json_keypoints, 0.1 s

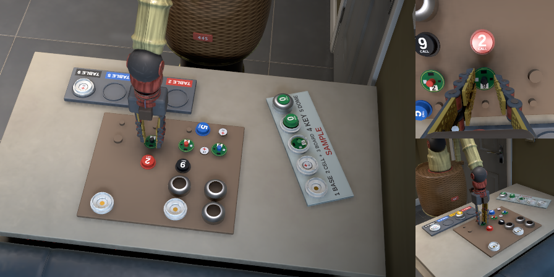R 625 -59 43, 0 0 -100, 6 -100 0, 31. Base. Camera 1612 243 1426, -59 -9 -80, -18 98 2
{"arm": {"points": [625.2, -58.8, 163.0, 623.0, -33.3, 43.0, 626.3, -84.6, 43.1]}, "base": [0.0, 0.0, 0.000]}

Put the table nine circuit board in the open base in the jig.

{"arm": {"points": [625.1, -58.8, 163.0, 624.1, -48.7, 43.0, 625.4, -69.1, 43.0]}, "base": [0.2, 0.0, 0.000]}
